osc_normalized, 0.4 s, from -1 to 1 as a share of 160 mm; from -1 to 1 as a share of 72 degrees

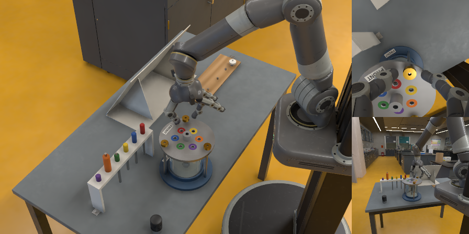R 478 49 206, -3 -2 -100, -84 -54 4, 44, tips 0 -36 176, 30 125 156, 0 31 178, -30 126 155. Base. Camera 291 1197 1431, 13 -67 -73, -98 -19 0

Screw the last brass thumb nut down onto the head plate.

[-0.002, -0.004, -0.001, 0.000, 0.000, 0.229, 0.47, 0.000, 0.009, 0.000, 0.000, 0.000, 0.000, 0.000, 0.000, 0.000, 0.000, 0.000, 0.000, 0.000, 0.000, 0.000]
